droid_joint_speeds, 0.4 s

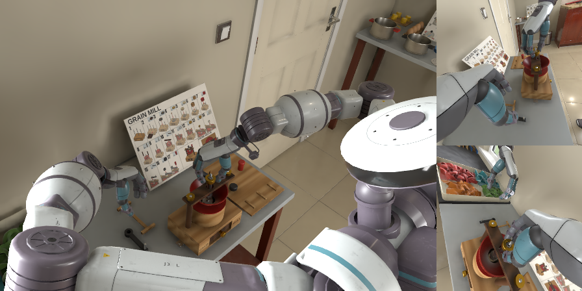R joints 98 55 -85 127 59 -59 38, 600 -89 1010, 0 0 -100, 77 64 0, 25, tips 21 35 153, 34 82 155, 9 78 154. L joints 129 49 -128 97 -39 40 140, 678 161 1004, -27 -14 -95, -47 89 0, 56, tips 21 -20 153, 30 -97 155, 5 -96 155. Torso joints 496. Base. Camera -22 675 1992, 47 -59 -65, -72 -69 11

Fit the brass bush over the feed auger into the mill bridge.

[-0.03, 0.00, -0.01, -0.01, -0.04, 0.02, 0.00, 0.92, 0.000, -0.003, 0.000, 0.000, 0.000, 0.000, 0.000, 0.000, 0.000, 0.00, 0.00, 0.00, 0.00, 0.00, 0.00, 0.00, 0.53, 0.000, 0.000, 0.000, 0.000, 0.000, 0.000, 0.000, 0.000, 0.000, 0.000, 0.000, 0.000, 0.000]
